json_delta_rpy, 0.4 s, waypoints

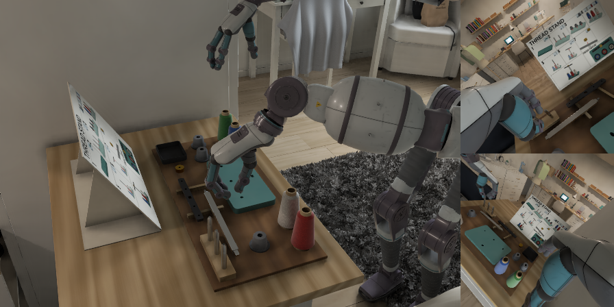R 549 -439 284, 0 0 -100, 100 0 0, 119, tips 21 -13 152, 30 130 154, 6 130 155. L 855 -31 177, -1 0 -100, -95 33 1, 12, tips 23 -43 151, 33 -75 153, 9 -75 153. Camera 1340 646 807, -49 -68 -54, -81 58 0

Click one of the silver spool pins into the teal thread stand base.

{"right": {"position": {"x": 0.0, "y": 0.0, "z": 0.3}, "rotation": {"roll": 0.1, "pitch": 0.0, "yaw": 0.0}}, "left": {"position": {"x": 46.3, "y": -23.5, "z": -40.6}, "rotation": {"roll": -0.1, "pitch": -0.6, "yaw": -6.0}, "grip": 0.20, "thumb": {"thumb_x": -1.5, "thumb_y": 7.6, "thumb_z": 2.3}, "index": {"index_x": 0.7, "index_y": -5.0, "index_z": 1.4}, "middle": {"middle_x": 0.0, "middle_y": -4.7, "middle_z": 1.9}}}
